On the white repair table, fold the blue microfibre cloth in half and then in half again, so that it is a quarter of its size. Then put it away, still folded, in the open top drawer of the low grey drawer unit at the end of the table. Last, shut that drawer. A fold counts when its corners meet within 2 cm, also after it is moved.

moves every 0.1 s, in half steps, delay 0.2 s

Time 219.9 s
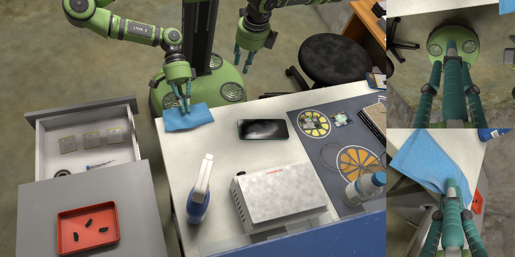C559 R502694383521542412510409460005e423648438 L544665405501600501418502443032e601621441

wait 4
R500492496497500499500
R501478491495500498500
R503460486488500496500
R504448483486500497500
R503442480483500496500
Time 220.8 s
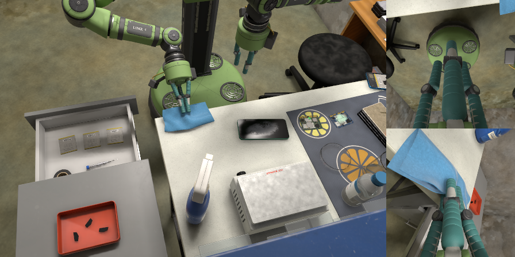C559 R502693382522540411510408461005e423648438 L544665405501600501418502443032e601621441

R498440477485500495500e494480502
R492440473486500497500
R489440470488500496500
R486440469489500498500
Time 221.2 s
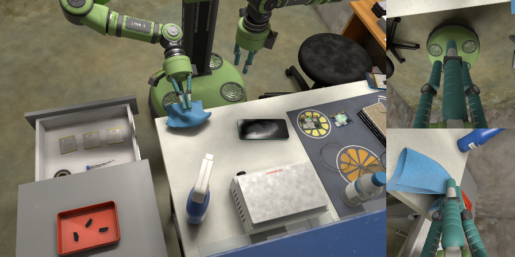C559 R502682378523530407507405471005e422646439 L544665405501600501418502443032e601621441

R483440468488500496500
R486450473490500497500
R490462480493500498500
R494478489
